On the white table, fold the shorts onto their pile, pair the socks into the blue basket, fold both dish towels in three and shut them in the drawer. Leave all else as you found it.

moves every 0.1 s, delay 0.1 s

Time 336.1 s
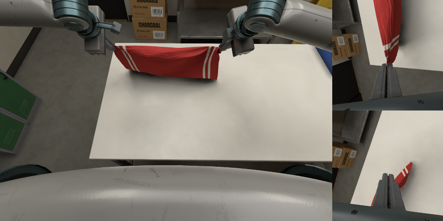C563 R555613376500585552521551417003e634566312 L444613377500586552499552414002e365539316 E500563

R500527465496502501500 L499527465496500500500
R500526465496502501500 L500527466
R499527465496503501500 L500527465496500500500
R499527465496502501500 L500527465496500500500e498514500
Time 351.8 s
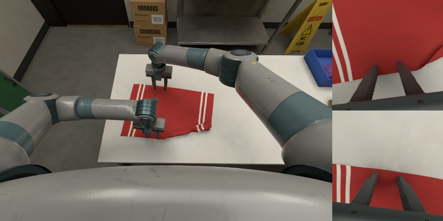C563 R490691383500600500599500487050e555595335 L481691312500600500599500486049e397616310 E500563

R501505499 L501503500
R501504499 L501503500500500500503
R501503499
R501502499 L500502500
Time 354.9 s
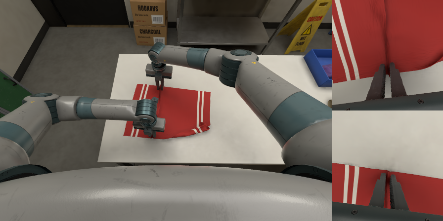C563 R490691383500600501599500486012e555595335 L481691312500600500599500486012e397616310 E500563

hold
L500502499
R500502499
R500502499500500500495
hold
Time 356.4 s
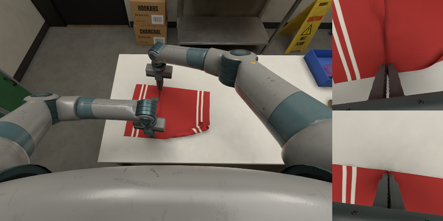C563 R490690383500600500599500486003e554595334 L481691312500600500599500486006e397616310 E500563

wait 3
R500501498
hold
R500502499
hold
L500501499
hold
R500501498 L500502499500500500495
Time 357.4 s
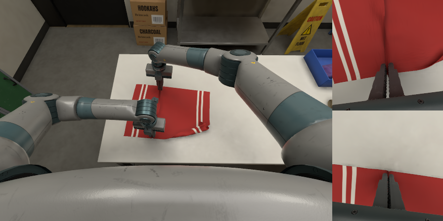C563 R490691383500600500599500486003e554595335 L481691312500600500599500486006e397616310 E500563

hold
hold
R500502499
hold
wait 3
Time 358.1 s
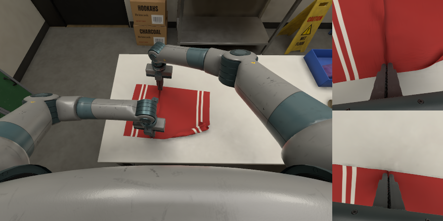C563 R490690383500600500599500486003e554595335 L481691312500600500599500486003e397617310 E500563

R500501498
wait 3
R500493499 L500494499
R500483499 L500483499
R500468500 L500469499
R501457499 L500458498
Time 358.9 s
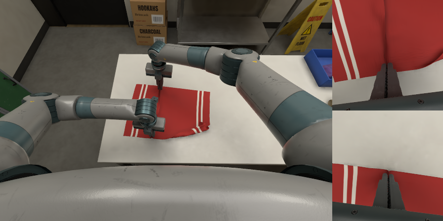C563 R490688382500600500599500486003e555594334 L481688311501600500599499486003e397616309 E500563

R503451499 L502452498
R505449499 L505450498e507481520
R508449499 L508450499
R511450499 L511450499
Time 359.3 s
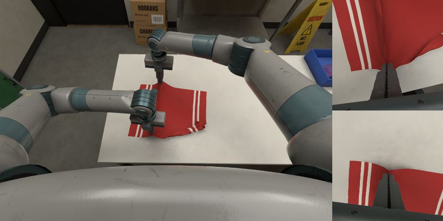C563 R491673383500600500599500486003e561586338 L482673311501600500599499487003e397611314 E500563

R514450499 L513450499e518469530
R514450498 L514450499e519456537
R514450498 L514450498e520448539
R514450498 L514451498e519445536
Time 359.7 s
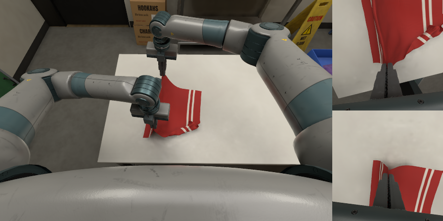C563 R494659383500600500599500486003e567578340 L485659311500600501599500486003e403602323 E500563

R514450498 L512451498499501500500e518446531
R514450498500501500500 L511451499e516451526
R515450498500502500500 L509450499499502500500e513452522
R515451498500503500500 L507450499500503500500e512446520
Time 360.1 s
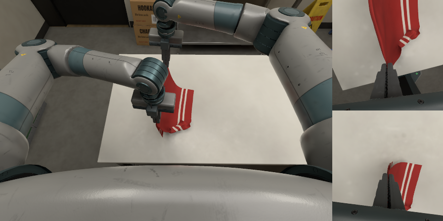C563 R498643382500600500599500486003e573569342 L489643311500600500599500486003e409585334 E500563

R515450498500504500500 L506451499500504500500e509446517
R516451498500504499500 L505452499500505500500e507452513
R518455496500506499500 L502456500499506500500e503462508
R520460495500509500500 L499461500499509500500e501470504
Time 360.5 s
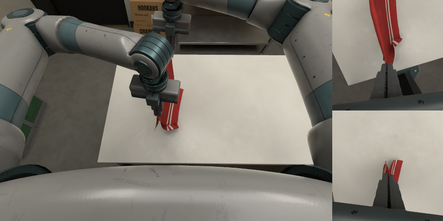C563 R504625382500600501598500482003e579560342 L491625311500600500598500481003e413569340 E500563

R524469492500512500500 L494469501500512500500
R527476490499515500500 L491476502500516500500
R529481488499518500500 L488481503500518500500
R530483488499519500500 L486483504500519501500
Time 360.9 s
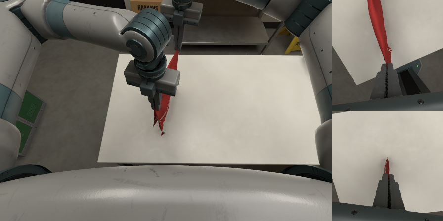C563 R512615380500600500595500468003e586555341 L490615312501600500595499468003e412560341 E500563

R530485486500519500500 L486485505500519501500
R529486485500519500500 L487486506500519500500
R528487483500519500500 L488487508500519500500
R528488483499519499500 L489488508500519500500
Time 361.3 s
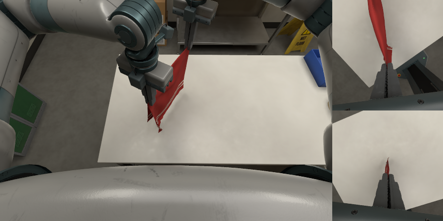C563 R520611376500600501587501451003e596552338 L486611314500600500587500450003e407556340 E500563

R527489482499519499500 L489489509500519500500
R527491481499519500500 L490491510501519500500e485488495
R525493479500519500500 L491494511501519500500e483484495
R525496478500519500500 L492496512501519500500e485484495
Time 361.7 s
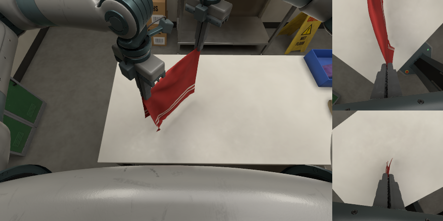C563 R530607370500600500573500432003e605551334 L482607318500600500572500431003e402553339 E500563

R524498478500519500500 L493498513500519500500
R523499477500519500500 L493499514500519500500
R522499477499519500500 L494499515500518500500
R520499476499519500500 L495499516501518500500
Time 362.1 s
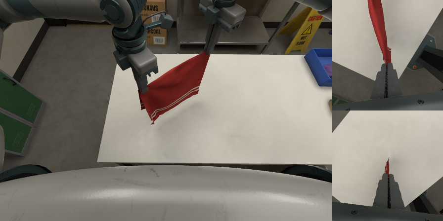C563 R538605363500600501557501418003e614550329 L480606322500600499556499417003e397548337 E500563

R519499475499519500500 L497499516501519500500
R518499474500519500500 L497500516501519500500
R518499473500519500500 L498500517501519500500
R517499473500519500500 L499499517500519500500
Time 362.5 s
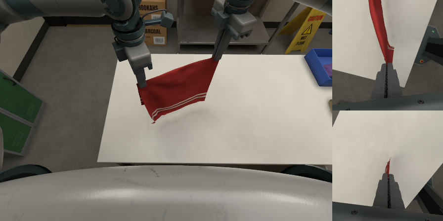C563 R544605356500600501538501407003e621551324 L479606328500600500537500407003e395549336 E500563

R515499473499519500500 L501499518500519500500
R513499473499519500500 L503499518500519500500
R512499472499519499500 L504499519501519500500
R511499473500518499500 L504499518501518500500
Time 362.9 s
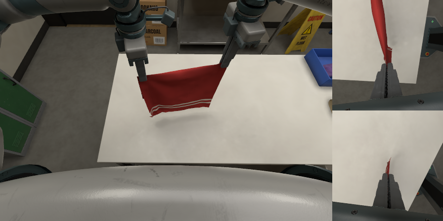C563 R549605347500600500517500401003e628551319 L479606334500600499517499401003e395550336 E500563

R509499476500515500500 L503499515501516500500
R506499482500512500500 L502499512501512500500
R503500488
R501500494499504500500 L501499503500504500500
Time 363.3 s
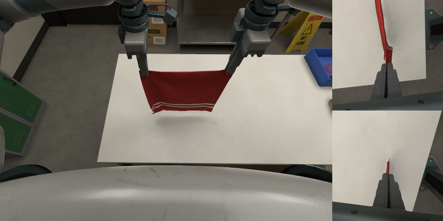C563 R552605341500600501502501400003e632551315 L480606339500600500501500400003e396550337 E500563

R500499497
hold
hold
hold
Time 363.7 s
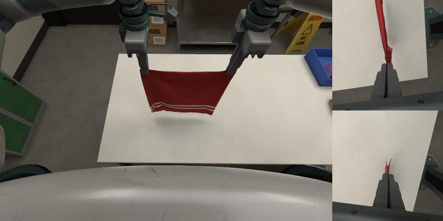C563 R553606339500600500498500400003e633551315 L481606340500600500498500400003e397550337 E500563

hold
hold
R498499499 L498499498
hold
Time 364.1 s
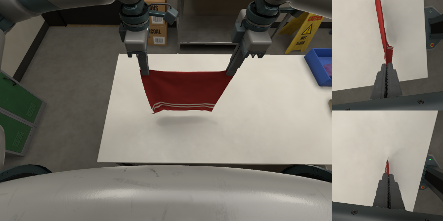C563 R553605340500600500498500400003e633551315 L481606340500600500498500400003e397550337 E500563

hold
hold
R499499498
hold
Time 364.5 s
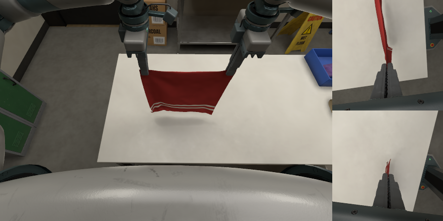C563 R552605340500600500498500400003e632551315 L480606340500600500498500400003e396550337 E500563

L499500499
hold
hold
hold
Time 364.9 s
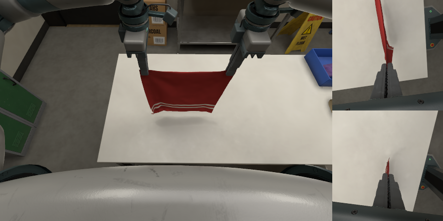C563 R552605339500600500498500400003e632551315 L480606340500600500498500400003e396550337 E500563

hold
hold
hold
hold
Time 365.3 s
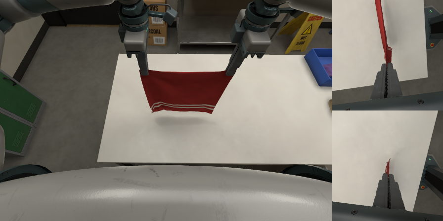C563 R552605339500600500498500400003e632551315 L480606340500600500498500400003e396550337 E500563

hold
hold
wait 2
B498498500
B495492500
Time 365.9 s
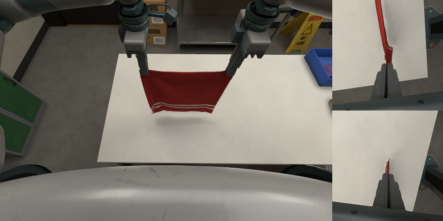C563 R552605339500600500498500400003e632551315 L480606340500600500498500400003e396550337 E500563

B490485500
R502499497501500500500 B486478500
B481472499
B478467499
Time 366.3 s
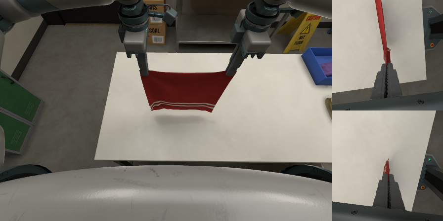C563 R553605339500600500498500400003e634551314 L481606339501600499498499400003e397550336 E500563

B474462499
B472458499
L500499499 B469454499
B467450500
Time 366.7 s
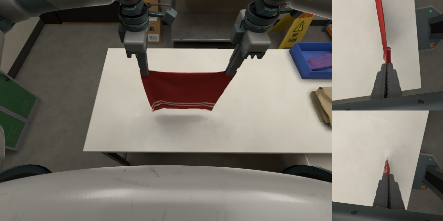C563 R552605339500600500498500400003e633551315 L480606340500600500498500400003e397550337 E500563

B464446500
B462444499
B461442498
B460441499
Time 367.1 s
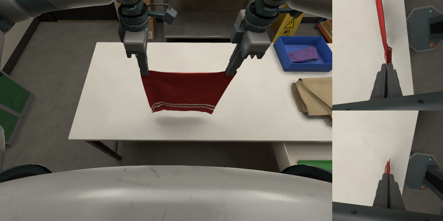C563 R552606339500600500498500400003e636551312 L480606340500600500498500400003e400550334 E500563

B460440499
B460440499
B461441499
B461443499
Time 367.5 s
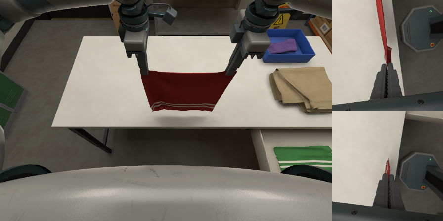C563 R552605339500600500498500400003e632551315 L480606340500600500498500400003e396550337 E500563

B463445499
B465447499
B467451499
B469455499
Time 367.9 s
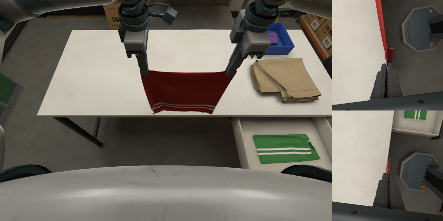C563 R552606340500600500498500400003e635551313 L480606340500600500498500400003e399550335 E500563

B472459499
B476464499
B480469500
B483475500
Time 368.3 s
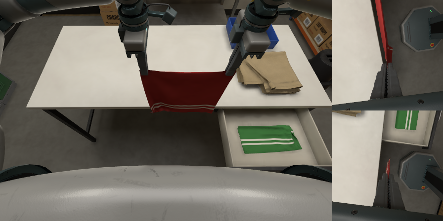C563 R552606340500600500498500400003e631551316 L480606340500600500498500400003e395550337 E500563

B487480500
B491487499
B496493500
B498496500
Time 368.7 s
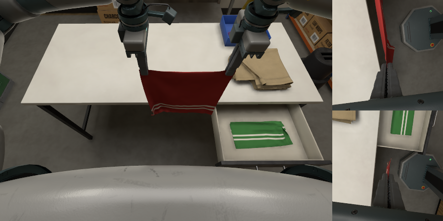C563 R552606340500600500498500400003e631551316 L480606340500600500498500400003e395550337 E500563

B499492500
B498485500
B497475501
B496466501
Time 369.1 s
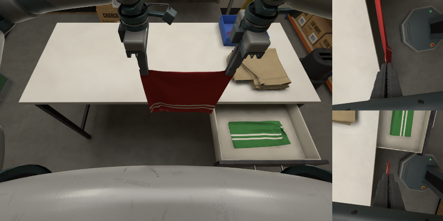C563 R553605339500600500498500400003e635551315 L480606340501600500498500400003e399550336 E500563

B495459500
B495453500
B494447500
B493442501
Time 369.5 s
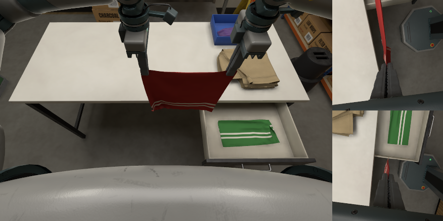C563 R553605339500600500498500400003e636551314 L480606340500600500498500400003e400550337 E500563

B493438501
B493434501
B492432500
B492432500
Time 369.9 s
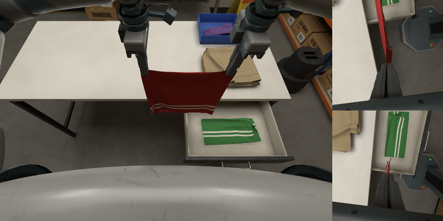C563 R552605339500600500498500400003e633551315 L480606340500600500498500400003e397550337 E500563

B492432501
B492433501
B493435501
B493439500
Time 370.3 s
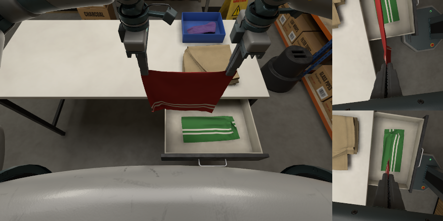C563 R552606339500600500498500400003e636551314 L480606340500600500498500400003e400550336 E500563

B493443500
B494449500
B495455501
B496462501
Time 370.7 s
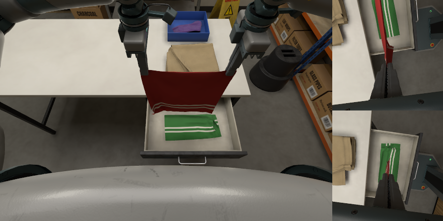C563 R552606339500600500498500400003e631551315 L480606340500600500498500400003e395550337 E500563

B496470500
B497478500
B498486500
hold
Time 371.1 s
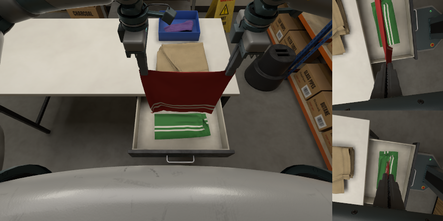C563 R552606339500600500498500400003e632551315 L479606340500600500498500400003e396550336 E500563

hold
hold
B500499500
hold
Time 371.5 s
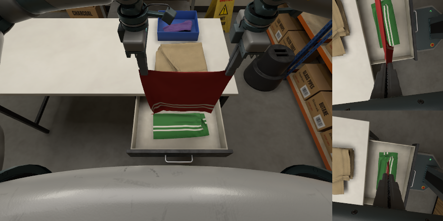C563 R552605339500600500498500400003e632551315 L480606340500600500498500400003e396550337 E500563

hold
hold
hold
hold
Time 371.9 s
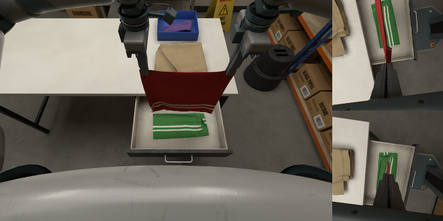C563 R552606339500600500498500400003e632551315 L480606340500600500498500400003e396550337 E500563

hold
hold
hold
hold
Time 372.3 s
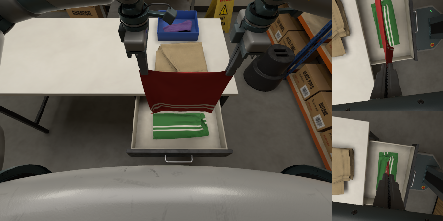C563 R552606339500600500498500400003e632551315 L480606340500600500498500400003e396550337 E500563

hold
hold
hold
hold
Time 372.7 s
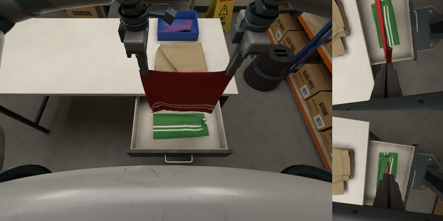C563 R552606339500600500498500400003e632551315 L480606340500600500498500400003e396550337 E500563

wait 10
R499500498 L499500498
R500503495 L500503494
R500508491499500500500 L500508490499500500500
R501513487498499500500 L501514484498499500500
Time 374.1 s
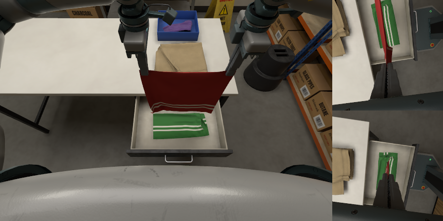C563 R552606339500600500498500400003e632551315 L480606340500600500498500400003e396550337 E500563

R502518483497499500500 L502518480497499500500
R503521481496499500500 L503521477496499500500
R503522479496499500500 L503522475496499500500
R502522479496499500500 L503522475496499500500
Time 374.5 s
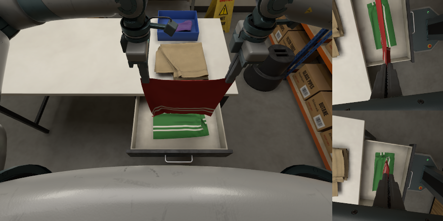C563 R553611335500600497499497400003e634554313 L481611334500600497499497400003e397554337 E500563

R502522479496499500500 L502523475496499500500
R502522479496499500500 L502523476496498500500
R502523479496499500500 L502523475496498500500
R502523479496499500500 L502522475496499500500
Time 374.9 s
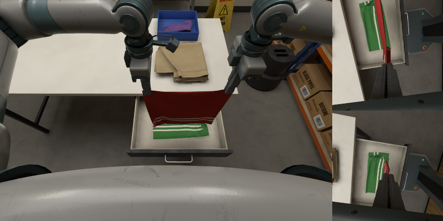C563 R554619328500600493501493400003e635559311 L482619327500600493500493400003e398560337 E500563

R502523479496499500500 L502523476496499499500
R502524480496499500500 L502524478496499499500
R501525482496499499500 L501526480496499500500
R500526484496500499500 L500527483496499500500
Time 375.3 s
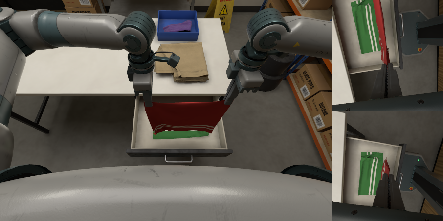C563 R555627322500599488502488401003e637564309 L483627319500599488502488401003e399567336 E500563

R500528486496500500500e500514496 L500528485496500500500
R500529490497500500500 L499529490496500500500
R500529495497500500500 L499529496
R500527504 L499527504
